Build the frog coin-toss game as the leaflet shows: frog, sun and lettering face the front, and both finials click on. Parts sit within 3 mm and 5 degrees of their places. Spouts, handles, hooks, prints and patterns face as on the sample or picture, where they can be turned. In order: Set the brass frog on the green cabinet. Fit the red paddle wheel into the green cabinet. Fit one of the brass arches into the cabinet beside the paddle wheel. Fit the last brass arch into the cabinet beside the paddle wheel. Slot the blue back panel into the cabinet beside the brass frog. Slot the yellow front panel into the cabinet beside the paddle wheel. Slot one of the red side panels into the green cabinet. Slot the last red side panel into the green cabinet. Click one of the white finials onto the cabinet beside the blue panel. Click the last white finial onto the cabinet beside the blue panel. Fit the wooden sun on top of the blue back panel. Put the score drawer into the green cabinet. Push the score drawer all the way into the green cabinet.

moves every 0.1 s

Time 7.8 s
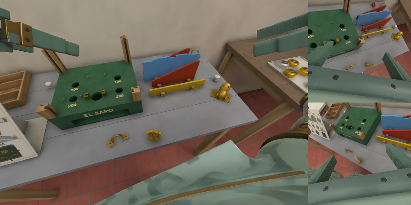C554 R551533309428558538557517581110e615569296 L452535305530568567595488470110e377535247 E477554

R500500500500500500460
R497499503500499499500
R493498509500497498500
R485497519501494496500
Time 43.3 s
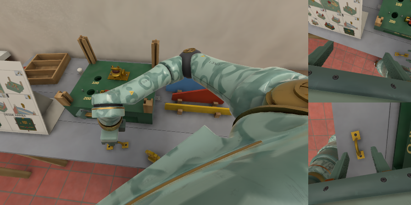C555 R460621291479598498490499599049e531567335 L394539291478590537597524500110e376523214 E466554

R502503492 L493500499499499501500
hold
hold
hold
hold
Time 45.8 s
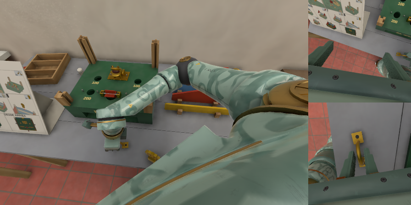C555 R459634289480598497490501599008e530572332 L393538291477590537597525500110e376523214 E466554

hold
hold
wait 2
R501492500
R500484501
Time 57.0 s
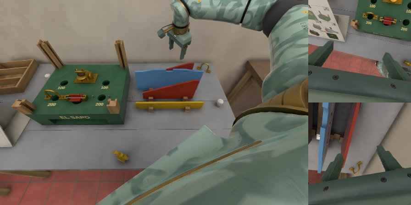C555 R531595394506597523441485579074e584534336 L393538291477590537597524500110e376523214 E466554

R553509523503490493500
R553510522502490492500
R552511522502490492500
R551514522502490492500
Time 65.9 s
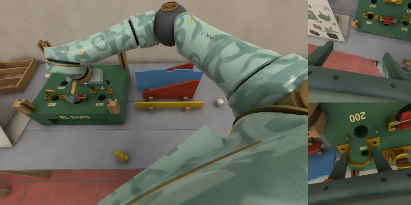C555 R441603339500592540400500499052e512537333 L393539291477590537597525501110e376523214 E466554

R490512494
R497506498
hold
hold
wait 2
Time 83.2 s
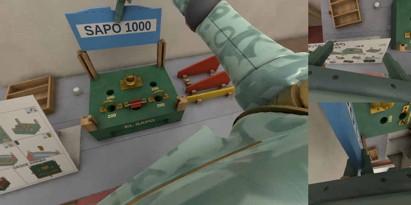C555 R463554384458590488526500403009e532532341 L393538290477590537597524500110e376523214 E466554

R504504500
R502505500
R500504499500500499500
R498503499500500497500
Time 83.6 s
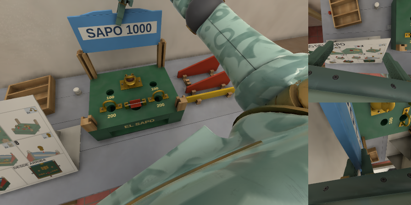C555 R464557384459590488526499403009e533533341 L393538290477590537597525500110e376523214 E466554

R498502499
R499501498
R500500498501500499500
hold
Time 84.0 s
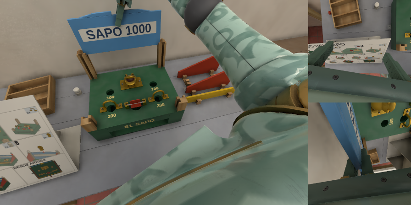C555 R463557384461591489526500403009e532533341 L393538290477590537597525500110e376523214 E466554

hold
R500504499
R500511499
R501519499499500500500
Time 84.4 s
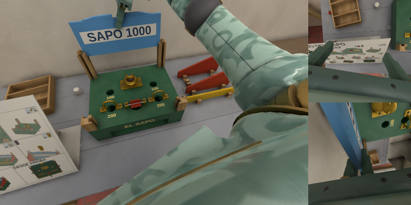C555 R463561384461591489526500403009e532534341 L393538290477590537597525500110e376523214 E466554

R501524500
R501526500
R501526499
R501526498
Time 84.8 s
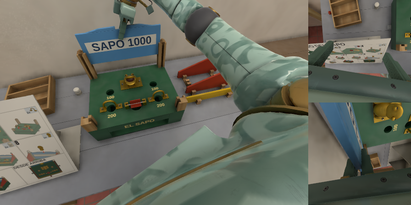C555 R463572384461591489526499403009e534542341 L393538290477590537597524500110e376523214 E466554

R500526499
R500526499
R500526499
R501526499
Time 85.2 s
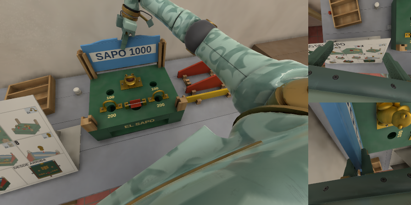C555 R463582384461591489526499403009e535549341 L393538290477590537597524500110e376523214 E466554

R501523499
R501517499
R501509499
R500504499
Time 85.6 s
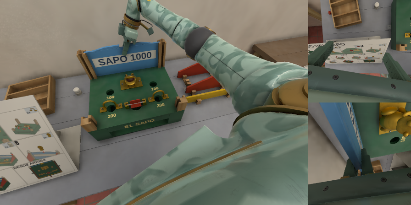C555 R463590384461591489526499403009e536553340 L393538290477590537597525500110e376523214 E466554

hold
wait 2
R501500499500499500516
hold
hold
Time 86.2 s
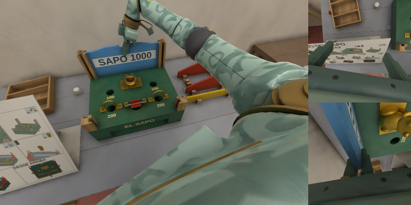C555 R463590384461591489526500403009e536553340 L393538290477590537597524500110e376523214 E466554

hold
hold
R500500500500500500500
hold
hold
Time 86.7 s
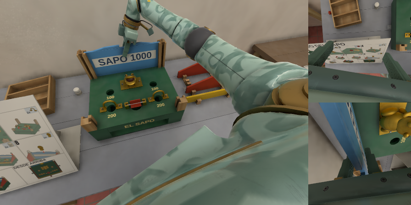C555 R463590384461591489526499404025e536553340 L393538290477590537597525500110e376523214 E466554

hold
R502492500500500500508
R503482500
R506468501
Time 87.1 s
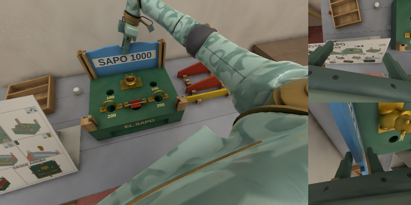C555 R464587384461591489526499404033e536551341 L393538290477590537597525500110e376523214 E466554

R511459500500500499500
R522459497501500498500
R533468492501500496500e528490504
R544484489501500494500
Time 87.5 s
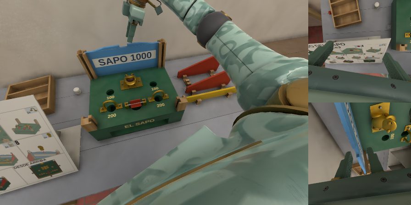C555 R474571383465593491526500403033e543544343 L393538290477590537597524500110e376523214 E466554

R551499486501500493500
R553512485501500492500
R552517485501500491500
R551521485502499491500
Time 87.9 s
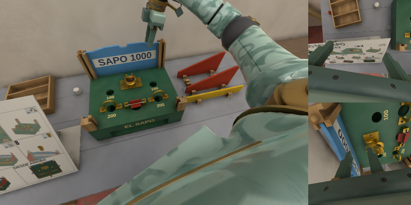C555 R496575377476597494526500403033e563547342 L393538290477590537597524500110e376523214 E466554

R550523485502499491500
R549524486501500491500
R549525486501500491500
R548527486502500491500
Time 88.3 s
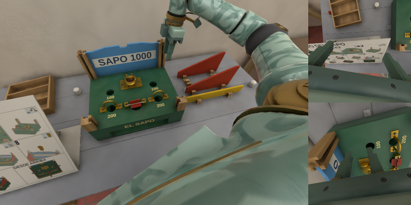C555 R517586371488599497526500403033e581549336 L393538290477590537597524500110e376523214 E466554

R548528487502500492500
R547528487501500492500
R547527486501500491500
R546527486502500491500
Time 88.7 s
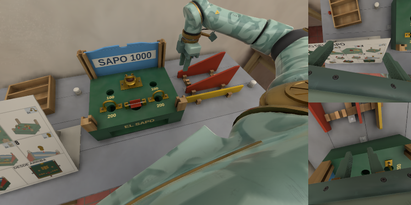C555 R536598366500600499526500403033e596549328 L393538290477590537597524500110e376523214 E466554

R546528487502500492500
R545529487502500492500
R545529487502500491500
R545529487502500491500
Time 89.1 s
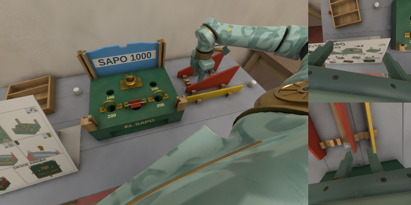C555 R555611361512599503526500403033e607544319 L393538290477590537597524500110e376523214 E466554

R544528488502500492500
R539526489502500494500
R533523490
R523517493500500498500
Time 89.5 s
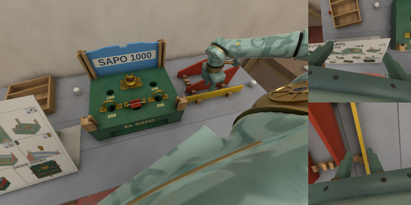C555 R571621356519598505526500403033e612538313 L393538290477590537597524500110e376523214 E466554

R514510495500500499500
R507504498
hold
hold
hold
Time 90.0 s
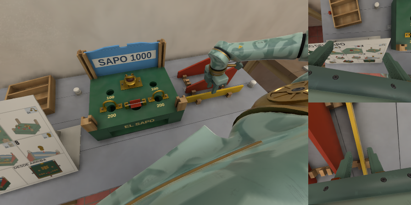C555 R574623356519598505526500403033e613537312 L393538290477590537597525500110e376523214 E466554

R499505500
R500511500
R501519500
R502523500
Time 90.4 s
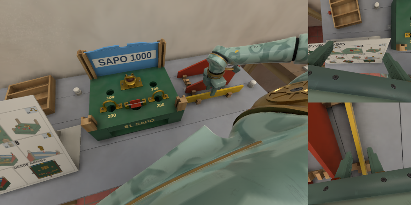C555 R574629356520598505526499403033e612539313 L393538290477590537597525500110e376523214 E466554

R502521500
R502516500
R501511500
R500507501501499500500
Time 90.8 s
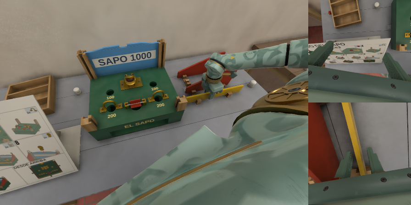C555 R574636356519598505526500403033e611542315 L393538290477590537597525500110e376523214 E466554

R500503500
hold
hold
hold
R500499500500500500467
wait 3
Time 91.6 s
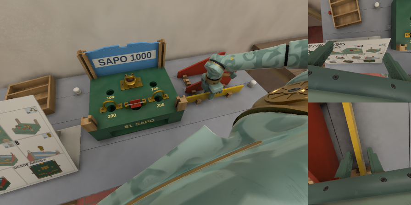C555 R574636356520598505526500404033e611543315 L393538290477590537597525500110e376523214 E466554

hold
hold
hold
hold
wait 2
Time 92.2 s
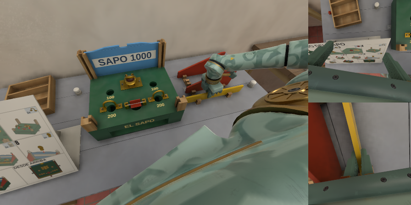C555 R574636356520598505526500404008e611543315 L393538290477590537597525500110e376523214 E466554

R500493499
R500483499
R500467499
R498455499
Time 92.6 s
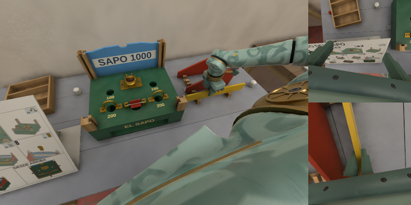C555 R574629356519598506526500404008e612539313 L393538290477590537597525500110e376523214 E466554

R493449496
R487449494
R479451490
R472455487499501500500
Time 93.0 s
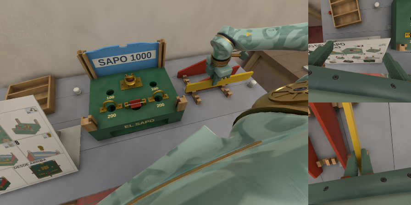C555 R570610354520598506527501404008e615532310 L393538290477590537597525501110e376523214 E466554

R466461484
R461466482
R457471480
R454476479
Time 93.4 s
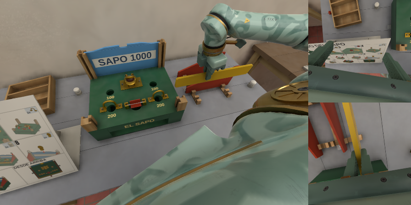C555 R554593346520598506526500403008e610539316 L393538290477590537597525501110e376523214 E466554

R452481478e466526533
R451485477e460516534
R450487477e455506534
R449490476e452500532
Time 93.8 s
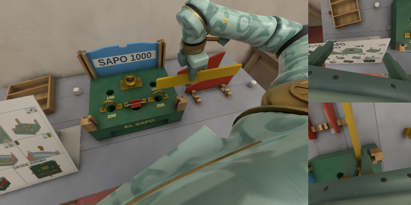C555 R534586337520598506526500403008e594546330 L393538290477590537597525501110e376523214 E466554

R449493476e449495529
R449496476e447493525
R450498477e445493520
R450500476e445493516
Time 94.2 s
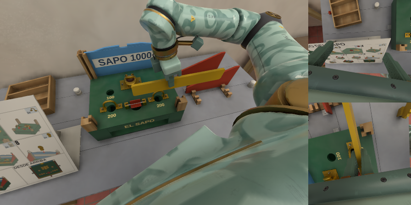C555 R513584327521598506526500403008e571543340 L393538290477590537597525501110e376523214 E466554

R449503476e443492511
R449505476e442492506
R449508476e443496501
R451511476e446504497
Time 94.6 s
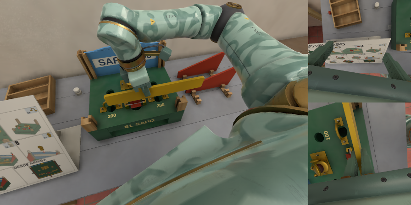C555 R492586317521598506526500403008e547540343 L393538290477590537597525501110e376523214 E466554

R457514479
R465517483
R477516489
R488513494
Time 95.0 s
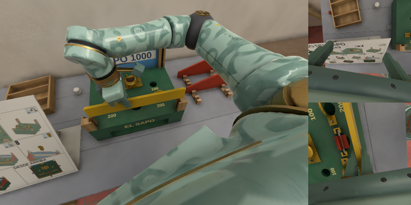C555 R479591310521598505526500403008e531544341 L393538290477590537597525501110e376523214 E466554

R496507497
hold
hold
R500500500500500501500
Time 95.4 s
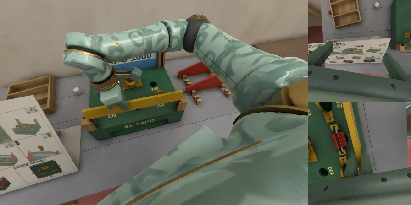C555 R477594309520598505526500403008e530546340 L393538290477590537597525500110e376523214 E466554

R499500500499499502500
R498500500499499503500
R499502499499499503500
R500505499
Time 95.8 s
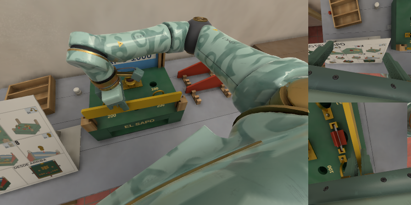C555 R476594309516599504527500404008e531547340 L393538290477590537597524500110e376523214 E466554

R500506499500500500500
R501505500
R502505501
R503505501
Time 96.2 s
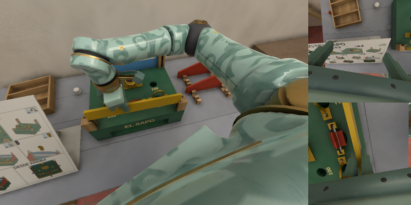C555 R476597310516599504527499404008e532549340 L393538290477590537597524500110e376523214 E466554

R502505500
R501504500501499499500
R501505500501499498500
R500504500501499498500
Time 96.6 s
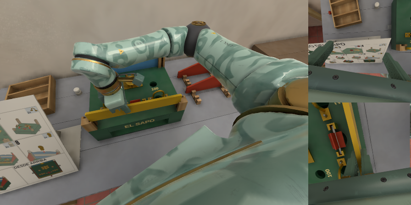C555 R477599310519598505527500404008e531549340 L393538290477590537597524501110e376523214 E466554

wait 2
R501500500
hold
R501502500
R501506500
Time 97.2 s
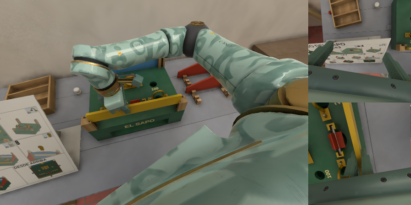C555 R477600309520598505527500404008e530550340 L393538290477590537597524500110e376523214 E466554

R501512500499499500500
R501518500
R501521500
R501520500
